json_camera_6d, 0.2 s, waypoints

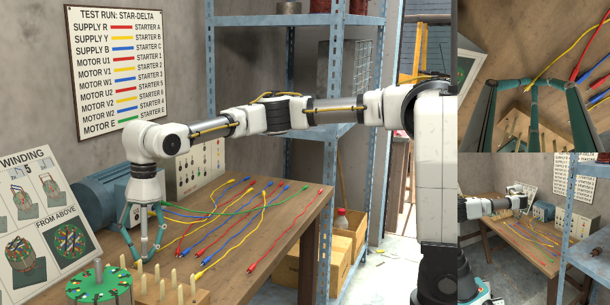R -203 253 1052, -4 98 19, 95 9 -29, 5, tips 0 -13 198, 5 5 197, -5 5 197. Base. Camera 533, -1 -96 -27
{"arm": {"position": [-0.203, 0.253, 1.052], "rotation": [0.305, -0.166, 0.938, 0.951, 0.094, -0.293], "gripper": 0.005, "thumb": [0.000, -0.013, 0.198], "index": [0.005, 0.005, 0.197], "middle": [-0.005, 0.005, 0.197]}, "base": [0.000, 0.000, 0.000]}

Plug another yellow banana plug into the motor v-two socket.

{"arm": {"position": [-0.201, 0.234, 1.048], "rotation": [0.307, -0.165, 0.937, 0.951, 0.089, -0.295], "gripper": 0.007, "thumb": [0.000, 0.005, 0.192], "index": [-0.011, -0.010, 0.188], "middle": [0.007, -0.009, 0.190]}, "base": [0.000, 0.000, 0.000]}
